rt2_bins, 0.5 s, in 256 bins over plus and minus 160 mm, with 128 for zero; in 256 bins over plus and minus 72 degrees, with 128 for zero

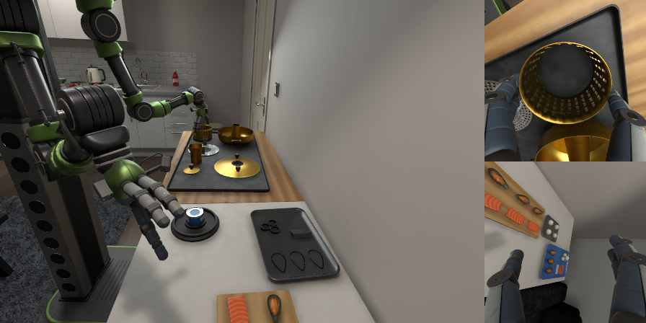R 554 -603 285, 67 -58 -46, 28 -38 88, 126, tips 0 -75 146, 12 74 147, -12 74 147. L 419 616 80, 0 0 -100, 41 91 0, 123, tips 0 72 146, 12 -69 147, -12 -69 147. Camera 664 -884 547, 2 91 -42, 100 0 4

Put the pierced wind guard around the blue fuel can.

0 128 128 128 128 128 128 0 128 128 128 128 128 128 128 128 128 130 108 193 128 128 125 35 128 128 128 128 128 128 128 128 128
